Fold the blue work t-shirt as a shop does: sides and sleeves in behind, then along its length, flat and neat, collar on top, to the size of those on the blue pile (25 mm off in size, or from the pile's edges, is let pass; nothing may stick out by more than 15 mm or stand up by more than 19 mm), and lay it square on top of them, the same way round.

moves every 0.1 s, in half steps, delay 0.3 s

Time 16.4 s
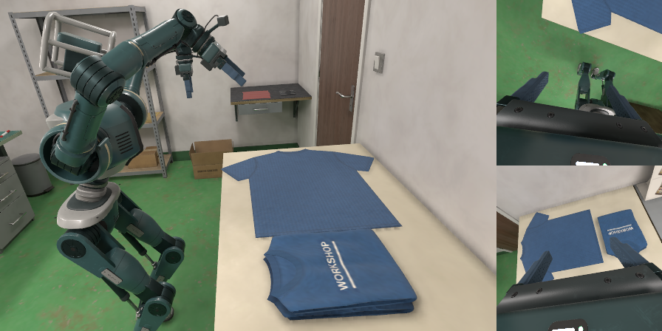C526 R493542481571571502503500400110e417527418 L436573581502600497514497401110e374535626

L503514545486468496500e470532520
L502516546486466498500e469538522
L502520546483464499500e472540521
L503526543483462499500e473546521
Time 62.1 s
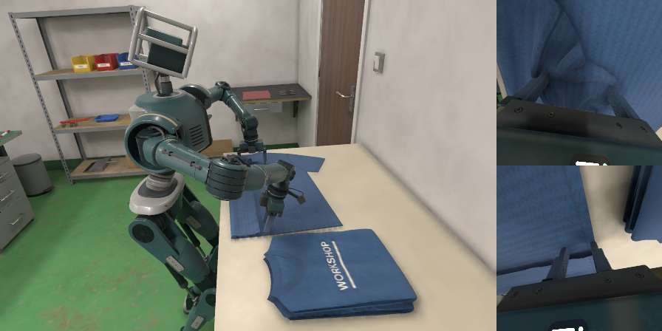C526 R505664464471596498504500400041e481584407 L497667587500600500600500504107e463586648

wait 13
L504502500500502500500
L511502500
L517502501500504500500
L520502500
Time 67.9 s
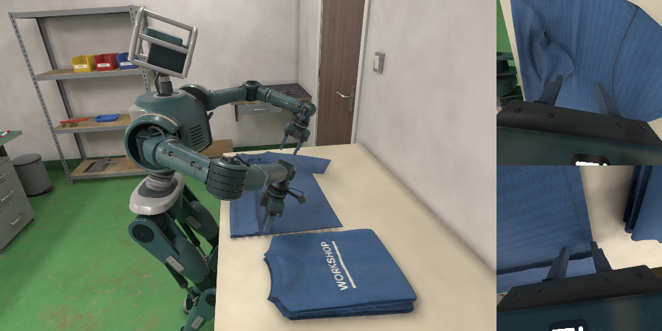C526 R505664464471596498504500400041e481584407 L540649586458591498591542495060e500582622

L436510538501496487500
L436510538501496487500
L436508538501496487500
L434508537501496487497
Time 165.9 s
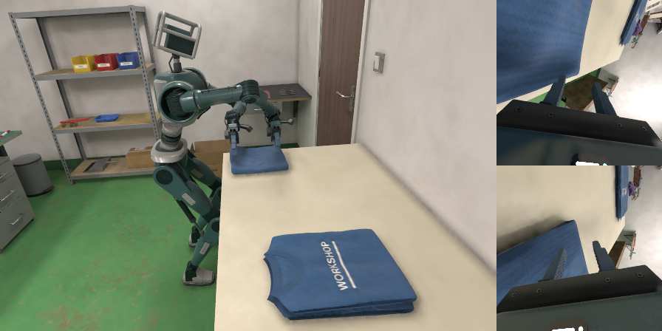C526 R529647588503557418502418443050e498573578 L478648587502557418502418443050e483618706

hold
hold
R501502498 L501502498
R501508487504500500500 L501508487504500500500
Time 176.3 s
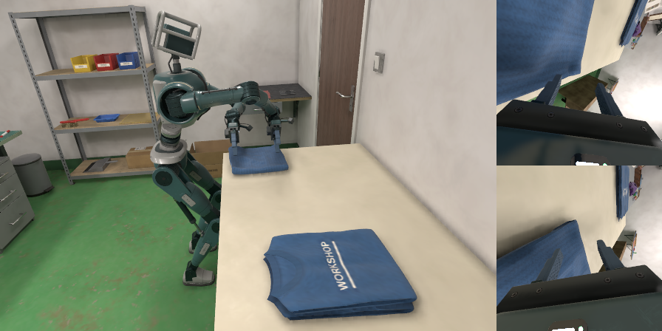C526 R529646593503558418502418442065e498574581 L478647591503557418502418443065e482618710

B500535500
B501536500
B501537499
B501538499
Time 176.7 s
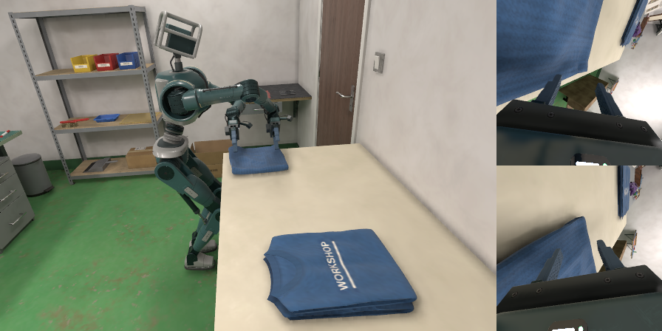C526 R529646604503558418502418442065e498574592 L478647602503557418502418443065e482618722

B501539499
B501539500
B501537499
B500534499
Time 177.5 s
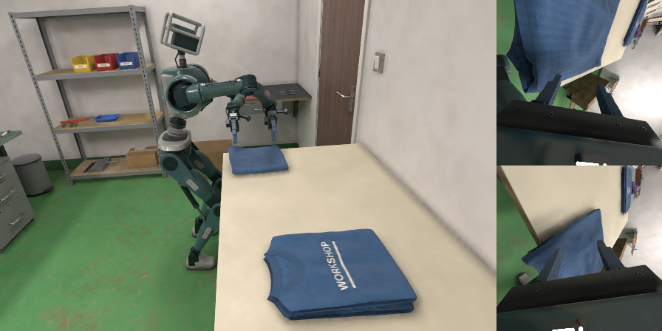C526 R528646635503558418501418442065e497574623 L477647633502557418502418443065e482618752

B501515500
B500510500
B500506500
hold
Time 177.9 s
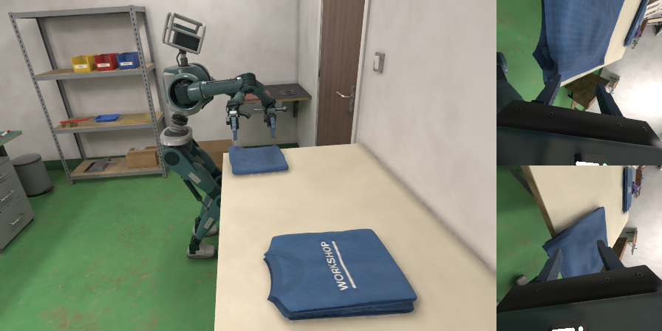C526 R528646645502558418501418442065e497574634 L477647644502557418502418443065e482618763

hold
R500502500500500500510 L500502500500500500510
R499514508496500500500 L496514509496500500500
R497528518491500501519 L493528517493500501516
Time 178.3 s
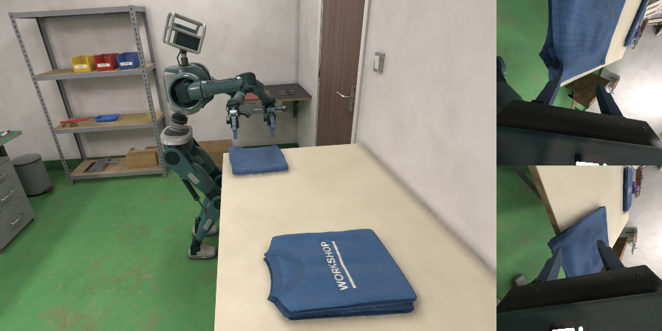C526 R528646648502558418501418442065e497574637 L477647647502557418502418443065e482618766

R496534520491500501500 L492534518491500501500
R496534515491500501506 L492532514492500499507
R497532507494500499500 L494532508492500499500
R498532504494500499505 L497530503494500499505
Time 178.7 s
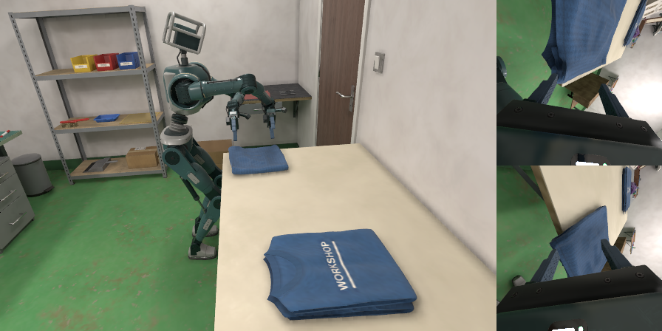C526 R528649650502555417502417445084e497578640 L476650648502555417502417445083e480620768

R500530500 L500530500496500500500
R499528497497498501505 L500528496497500501505
R501528494498498499500 L501528494497500501500
R501528494496500498505 L501528494496500500505
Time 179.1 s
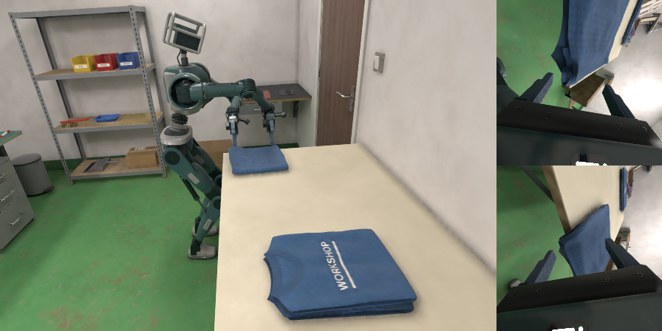C526 R527656652502551414501414449095e496584645 L475657650503550414501414450095e475625772

R502528494496500500500 L500528496
R500526496496500500500 L500526496498500499500
R499516497 L500516496498500499500
hold
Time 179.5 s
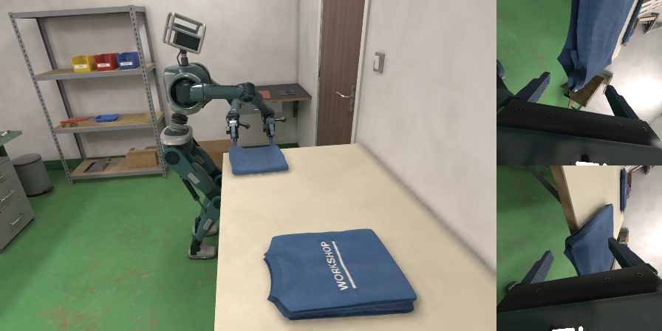C526 R527663651502548412501412452105e495591648 L475664649502548412502412452105e473628771

hold
hold
R497506486 L500506485
R495514472 L499512471
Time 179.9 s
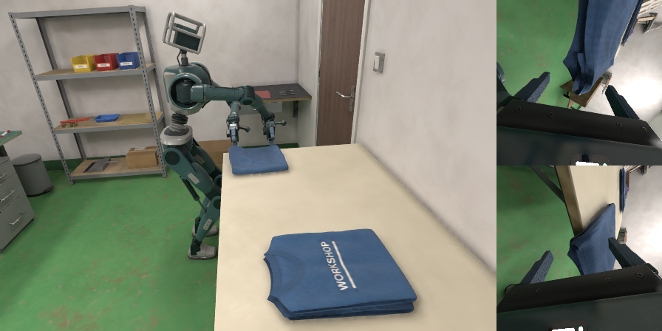C526 R527665650502547412501412453105e495593648 L475667649503547412501412453105e472629771

R494516463 L499514462
R494514463 L498512464
R495508465 L499508467
R497506466 L499506467
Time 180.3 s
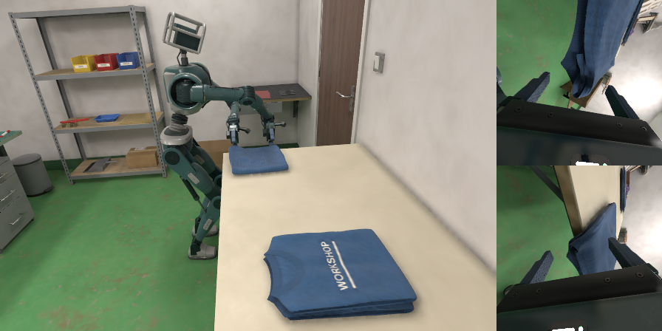C526 R526667647503547412501412453105e495593646 L475668645503547412501412453105e472631768

R501504468 L501504468
R501504468 L501504468
R501502472 L501500472
R501500478500500500493 L499498478500500500492
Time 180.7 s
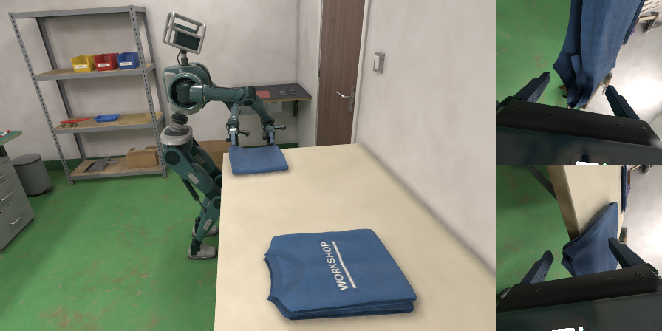C526 R525669639503547412501412453105e496592641 L474670638502547412501412453105e472633761

R501494487 L501496487
R500492496500500500487 L500492496500500500485
R498490504 L500490504
R499488508500500500490 L501488509500500500490
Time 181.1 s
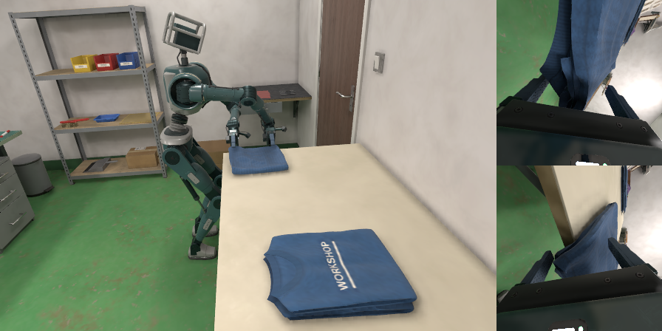C526 R526669634503547412501412453099e497591636 L474670633502547412501412453100e472634755

R500488511 L500488511
R502490512500500500488 L500490511500500500489
R500490511 L500490511
R500490511500500500489 L500490511500500500490
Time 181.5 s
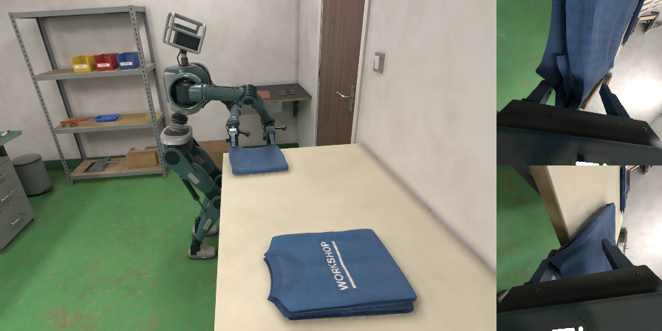C526 R526667635503547412501412453081e497589636 L475668633503547412501412453080e472634755

R499490508 L501490509
R499490506500500500491 L499490506500500500490
R500490504 L500492504
R501492503500500500493 L499492502500500500493
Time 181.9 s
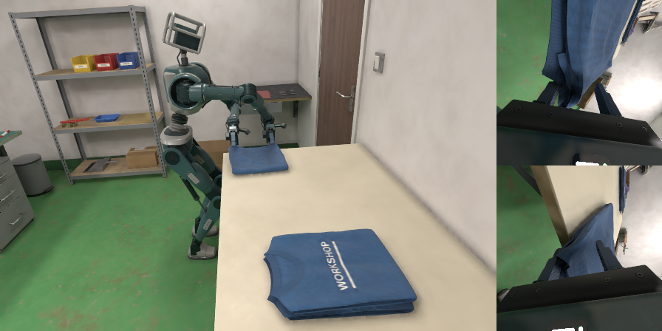C526 R526665637503547412501412453061e497588637 L474666636502547412501412453061e473633758

R500492500 L500492500
R499492497500500500494 L499492497500500500494
R500494496 L499492497
R500494496500500500496 L500494496500500500497
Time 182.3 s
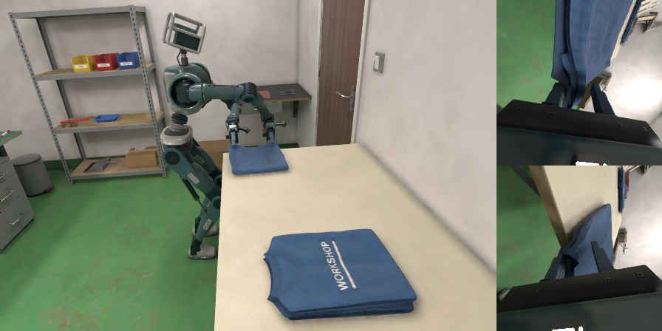C526 R526663638503547412501412453046e497587637 L474664636503547412501412453046e473633759

R502496496 L502496496
R502496496500500500497 L500498496500500500497
R500498496 L500498496
R500500496 L500500496
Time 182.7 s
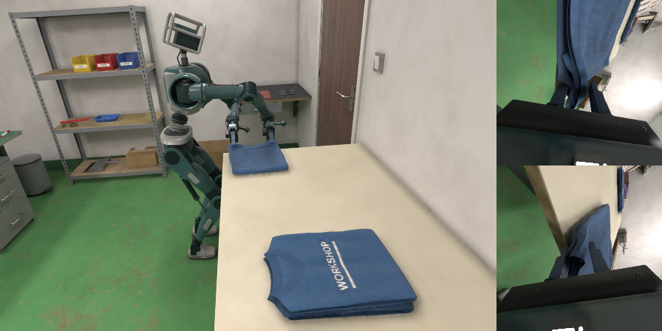C526 R526662637503547412501412453036e497586636 L474663636503547412501412453037e473632758

hold
hold
hold
hold
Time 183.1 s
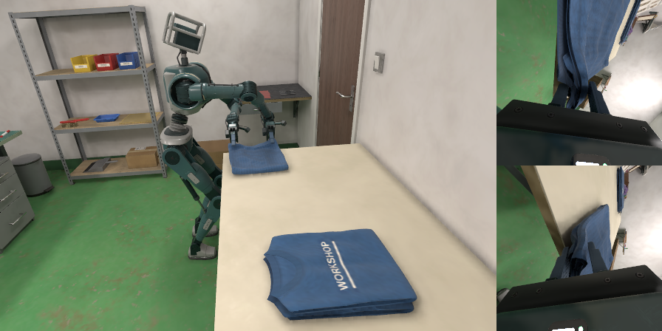C526 R526661636503547412501412453033e498585635 L475662635503547412501412453034e474632758

R499504502500500500490 L500504500500500500491
R499508502500500500490 L499508502500500500483
R501508503500500500490 L500510504
R500508504500500500490 L500508504500500500490e502496505
R500508504500500500490 L501508503500500500491
R498508504500500500493 L501506503500500500494
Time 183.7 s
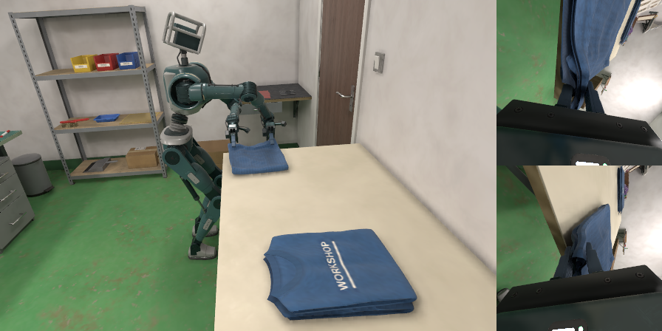C526 R526662637503547412501412453023e497586636 L474663635503547412501412453018e473633758

R499504502500500500493 L499504502500500500495
R500500500500500500495
L500500500
R500500500
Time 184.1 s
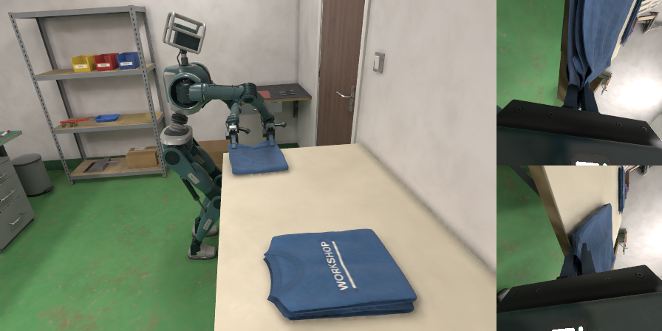C526 R526664637503547412501412453009e497587637 L475665636503547412501412453008e473632758

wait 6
R500498500 L500498500
R500490500e500488500 L500488500e500490500
R500474500e499474502 L500474500e500474500
R500458500e500458500 L500458500e500460500
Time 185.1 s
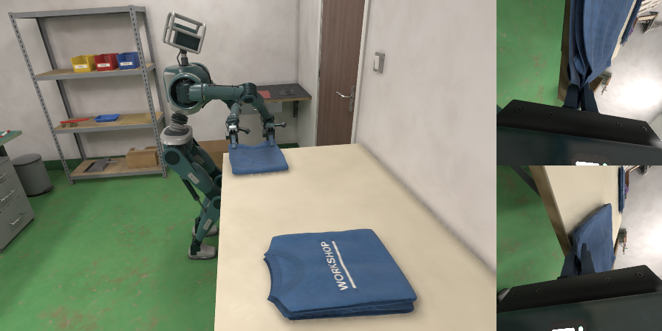C526 R526664637503547412501412453008e497587637 L474665636503547412501412453008e473632758

R500446500e501450498 L500448500e502454501
R500448500e501450498 L500448500e502454501
R500452500e500454500 L498452499e502456501
R500458500e500458500 L498458499e500458500
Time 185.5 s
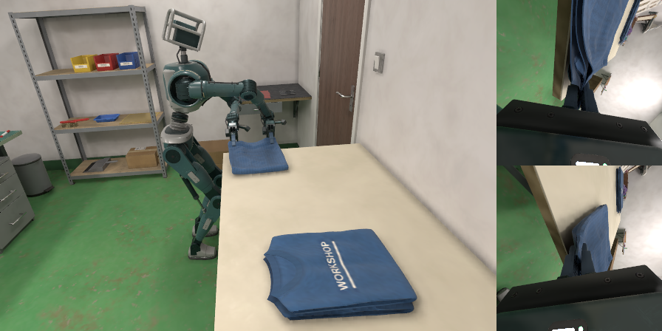C526 R526657637503547412501412453008e497579637 L475658636503547412501412453008e474625758

R500458500e500460500 L500458500e500458500
R500458500e500458500 L500458500e499458502
R502458501e499458502 L500458500e499458502
R502464501e498462504 L500464500e497460501
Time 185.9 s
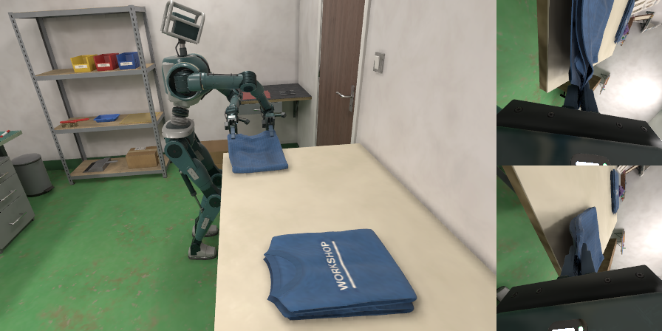C526 R525647637503547412502412453008e497570636 L475649636503547412501412453008e474616758

R500476500e498474504 L500476500e496466500
Le497484501
hold
hold
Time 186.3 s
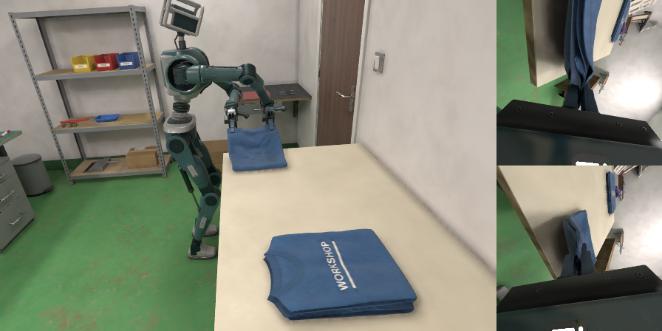C526 R526640638503547412501412453008e497564637 L475641636503547412501412453008e474609758

hold
hold
hold
hold
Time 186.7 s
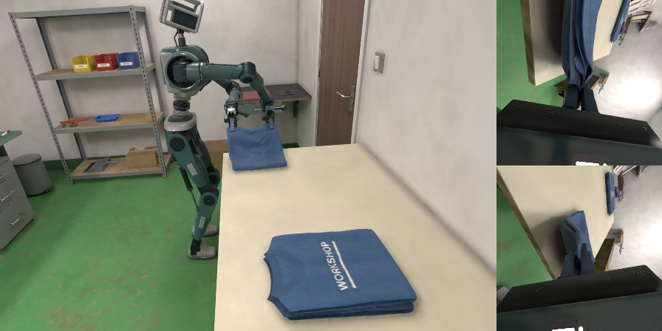C526 R526639637503547412501412453008e497562637 L474640636503547412501412453008e473608758

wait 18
R500496500502500501500 L500496500
R502480496511500500500 L499482497508500501500
R501464494519500502500 L500464496517500501500
R499454493522500501500 L499454493524500499500
R499454493522502501500 L498456495524498499500
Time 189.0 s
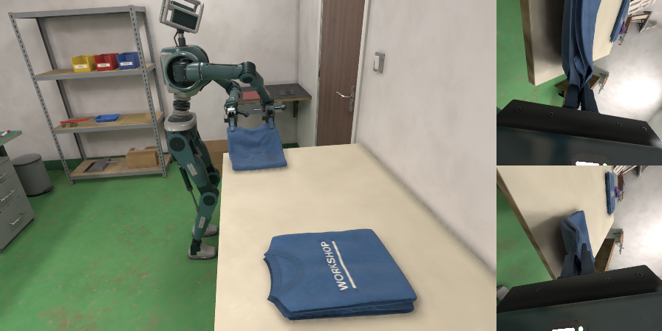C526 R526638637503548412502412452008e498560635 L475640636503548412501412452008e474607758

R501454494522502501500 L498456495522500501500
R501456494522500501500 L500458496522500501500
R500456496522500501500 L500458496522500501500
R501458494522500501500 L500458496522500501500
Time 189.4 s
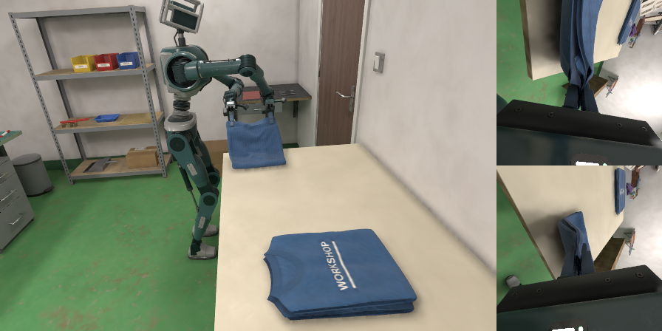C526 R526630636502559420502420441008e497552627 L475631635503559420502420441008e479601753

R501460494520500500500 L499460497520500500500
R500460496517500501500 L500462496520500500500
R500462496517502501500 L500464496519500502500
R500462496517502501500 L500464496517500501500
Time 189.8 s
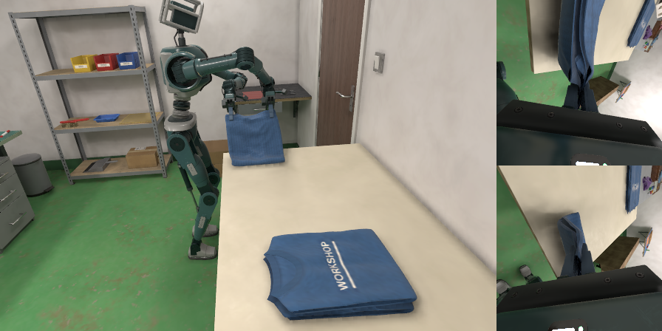C526 R526621635502571430502430429008e495543616 L475622633502571429502429429008e486591745

R501464494517500501500 L500464496517500501500
R500464496517500501500 L500464496518500499500
R499466493517500501500 L500466496518500499500
R501466494515500500500 L500468496515500500500
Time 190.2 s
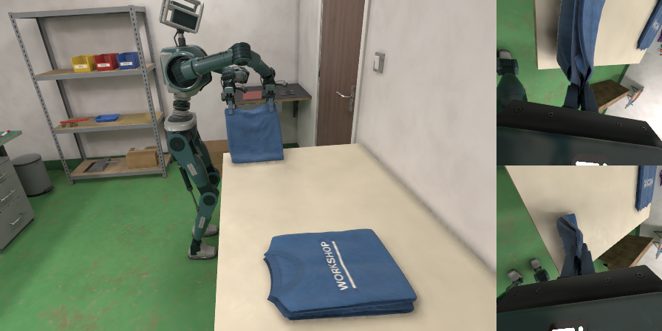C526 R526613634501579439502439421008e491537608 L475614632502579439503439421008e489582738

R500468496514500502500 L500468496515500500500
R501466498514500502500 L502468496515500500500
R500468496513500499500 L500468496513500499500
R499470497513500499500 L501470498513498499500
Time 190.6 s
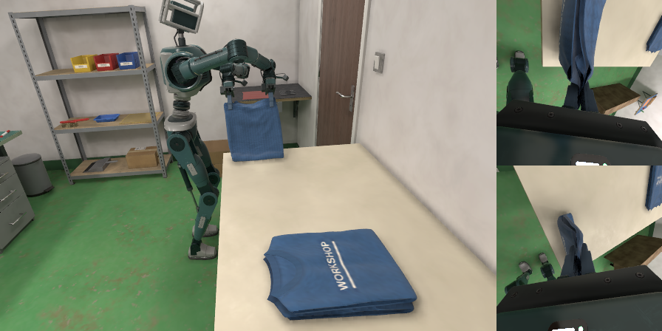C526 R526606632501586449503449414008e487534600 L475607631501586449502449414008e490574731

R499470497513500501500e484484482 L500470500513498501500
R501470498511500500500 L500470500511500500500
R502470501511502500500 L501472503511502500500
R499472502511502500500 L500474504509502499500
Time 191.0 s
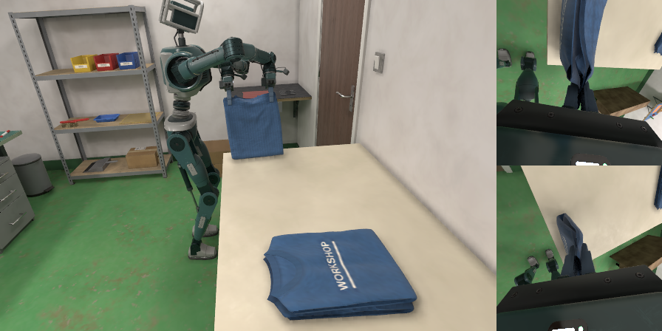C526 R526599632501591458503458409008e483531595 L475600631502591458503458409008e490566725

R501472503509504499500 L501474509509502499500
R502474505506504501500 L502474512509504499500
R502476505506506501500 L502474516509506499500
R504476506509508499500 L503478519508508501500
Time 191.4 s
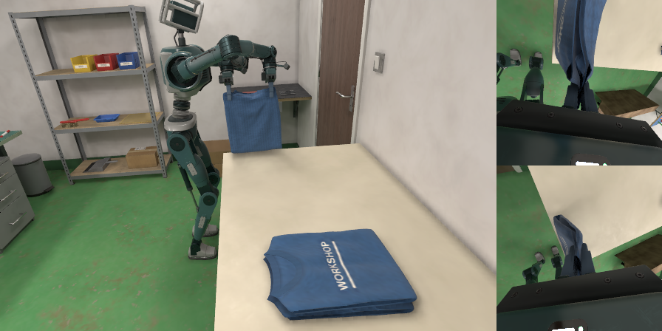C526 R526592632500594466502466406008e480528591 L475594631501594465502465406008e489560721

R504478506509510499500 L504480521509508499500
R504480506509510499500 L505482524509510499500
R505482509509512499500 L507482529511512500500e503474512
R507482509509514499500 L510482537511514500500e506464522
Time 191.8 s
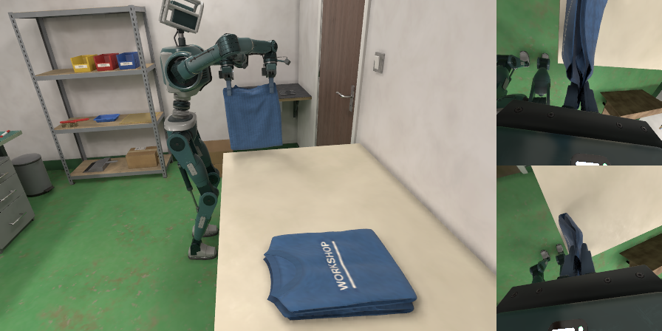C526 R526587633499596471497471404008e479527591 L475589635499595470498470405008e490556721

R508484512510516498500 L511484540512516498500e506468527
R508484512510518498500 L512484542510518498500
R509486510510520498500 L513486545512518498500
R508486512510520498500 L515488546512520498500e504478526
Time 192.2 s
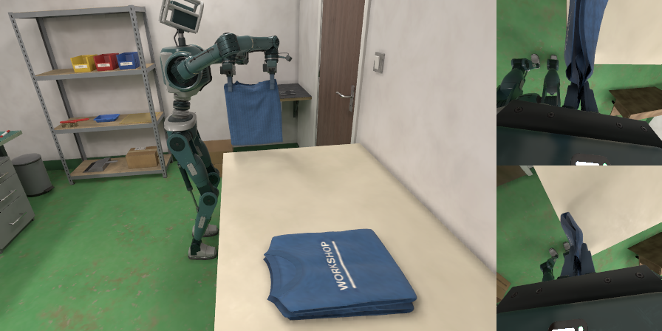C526 R527584634497597476490476403008e479527591 L477585640497597476490476403008e490552723

R506490511510518498500 L514490543512520497500e503468529
R504490511512518497500 L515492541511518496500e502470527
R505492509512518497500 L516494539512518497500e501482522
R505494509511518496500 L517494538512518497500e499476522
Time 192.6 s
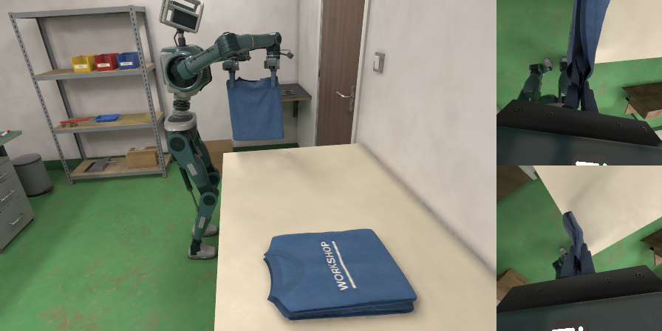C526 R529581637496599483477483404008e479527591 L479582649496599483477483404008e491548729

R505496509511518496500 L517494538512518497500e498468525
R505496509511520494500 L518496538513518495500e498472525
R505496509513520495500 L518496538513518495500e498482519
R503496508513518495500 L518496538514518493500e497478518
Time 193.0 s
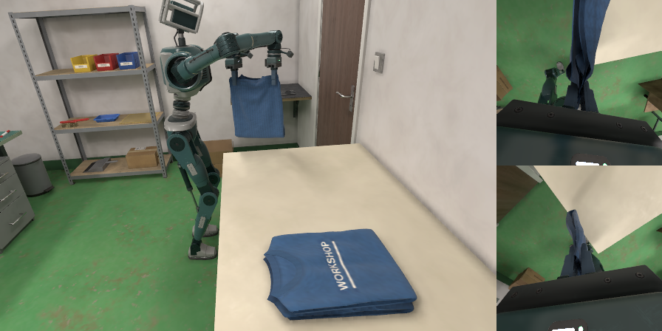C526 R530580639496600492464491407008e479527590 L482581657497600491464491407008e492542734

R502498510512518492500 L518496538514518493500e493466521
R502496510512518492500 L519496536512518492500e493470521
R502496510512518492500 L520498535512518492500e492470518
R503498508509518493500 L521498533511516494500e490468518
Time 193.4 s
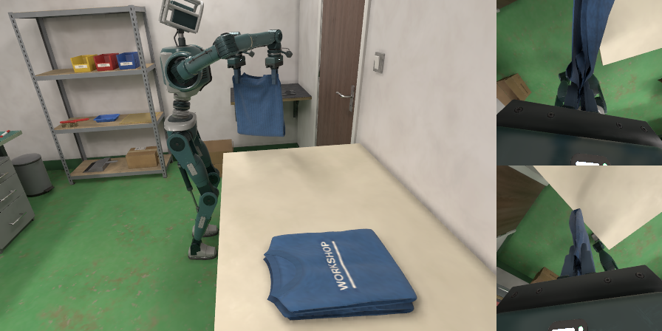C526 R531579641499600501452500412008e477528588 L486580665500600500452500412008e491537738

R502498505506512496500 L513498521508510497500e493476512
hold
hold
hold
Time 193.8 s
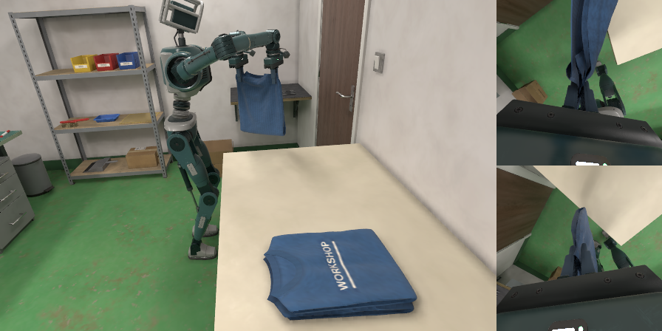C526 R531578643505600508441510420008e475528585 L490579673506600508442510419008e489531742

hold
R501500503504506495500 L508498512504508495500
R503498508508512492500 L518498523508514492500
R504498511510516491500 L524498530510516491500
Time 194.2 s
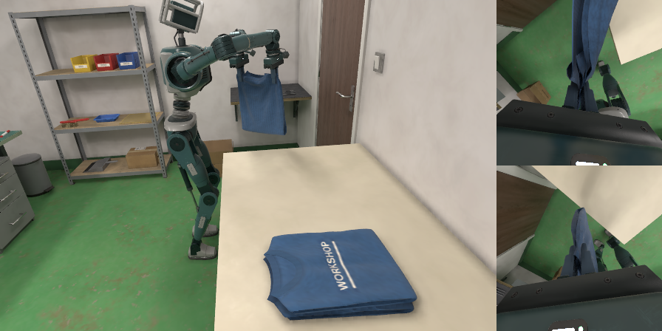C526 R532578643506599509440511421008e475528585 L491579674506599509440511420008e489529743

R507498509510516491500 L524498530510514491500e493480517
R507498509510514491500 L524498530510514491500e488470517
R507498509510514491500 L525498528510514491500e488472517
R507498509508514491500 L526498526508514491500
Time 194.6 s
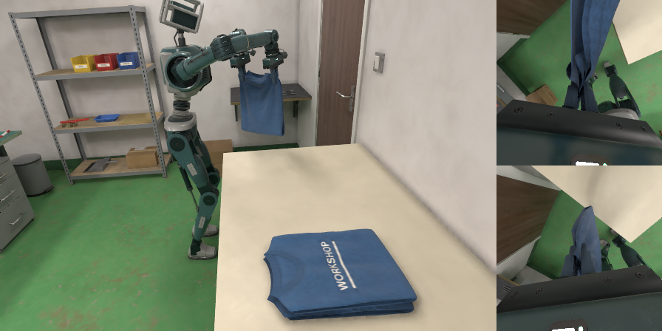C526 R532578644511599512435516426008e474529583 L494579678511599512435517426008e489529745

R509498510508516491500 L526498526508514491500
R509498510508514491500 L527498524508514491500
R509498510508514491500 L527498524508514491500
R509498508506512492500 L525498522508512492500
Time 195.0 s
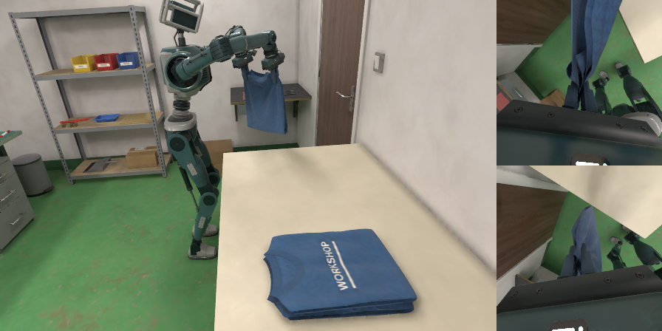C526 R533578646518597518429525434008e472529581 L499579683519597517429525434007e487524748

R507500509506512492500 L524498521508512492500
R506500507506510492500 L521498518506512492500
R504498506506510492500e493494497 L519500517506510492500
R505498504506510492500 L518500514505508493500
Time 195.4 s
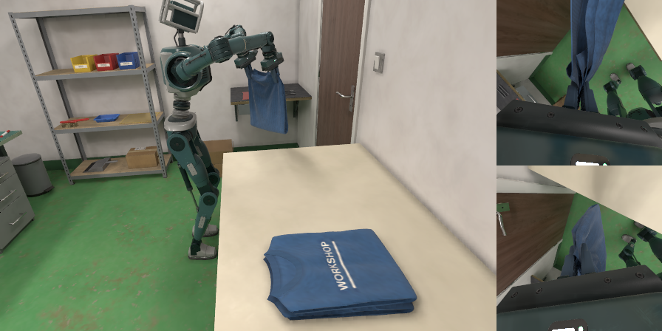C526 R535578648526594520425533443008e471530580 L504579689526594520425533442007e487524752

R505498504505508493500 L515500511505508493500
R505500504504508495500 L513498510503508493500
R503500503504506495500 L513500510503506493500
R502500505502506494500 L513500510502506494500
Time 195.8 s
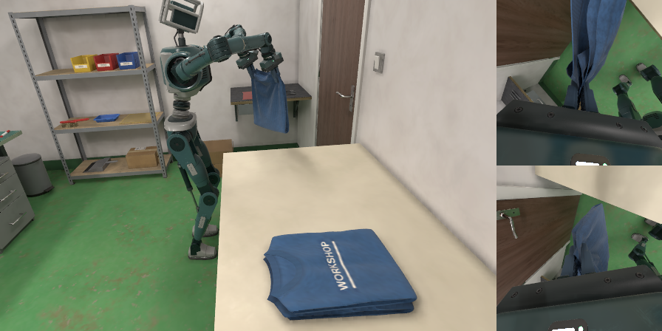C526 R536577649533592522423540450008e470529579 L508579692533592522423539449007e486523754

R501500503502506494500 L510500507503506497500
hold
L502498501501502498500
hold
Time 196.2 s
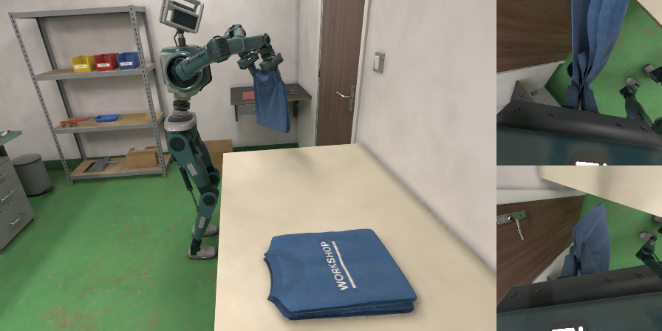C526 R537578650537590522422544455008e470529579 L511579694538590522423544454007e486523756

hold
hold
hold
hold
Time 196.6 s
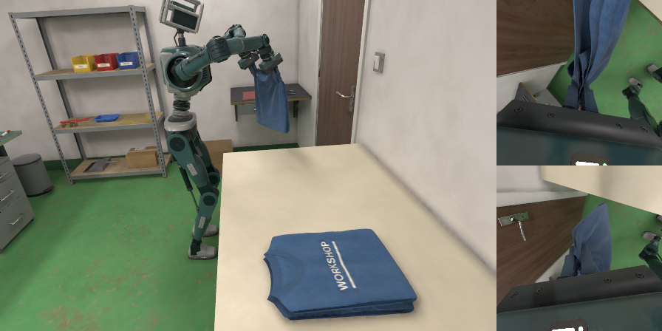C526 R537578650539589522422545456008e470529579 L512579695539589522422545456007e486523757

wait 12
B500499500
B500496499
B500493498
R501500498 B500489496
B500486496
B500483495
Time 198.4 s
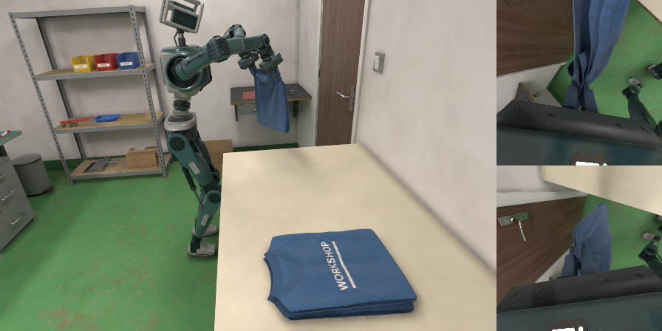C526 R537578650539589522422545456008e470529578 L512579694539589522422545456007e486523756

B500480494
B501477493
B501474493
B500472492
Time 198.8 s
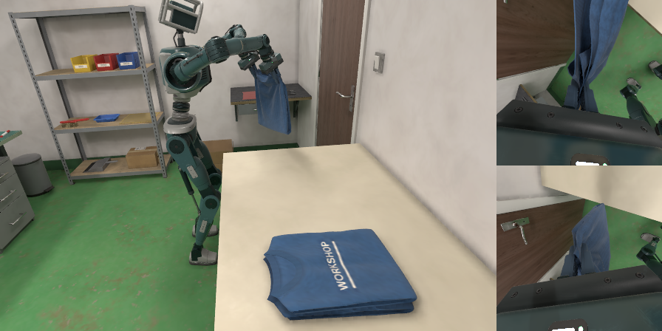C526 R537578643539589522422545457008e468529572 L512579688540589521422545457007e487523750

B500470491
B500468490
B500466490
B500464489
